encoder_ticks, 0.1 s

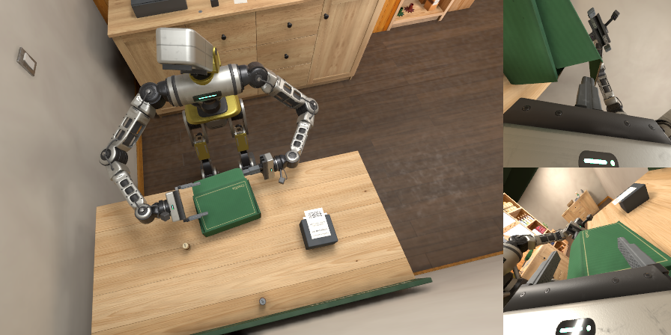R joints 68 46 -70 75 -23 69 -61, 504 -108 172, -9 99 -13, 89 2 -45, 108. L joints 27 50 -38 104 142 -52 -13, 415 83 121, 7 -100 1, -30 -1 95, 0. Torso joints 379. Base. Camera 873 43 1132, -43 6 -90, 23 97 -4
2818,2576,1255,2907,1783,2830,1358,108,2353,2615,1614,3228,3667,1461,1903,0,379,0,0,2048

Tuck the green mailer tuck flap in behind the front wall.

2818,2576,1255,2906,1783,2830,1358,108,2364,2609,1619,3223,3662,1456,1893,4,379,0,0,2048
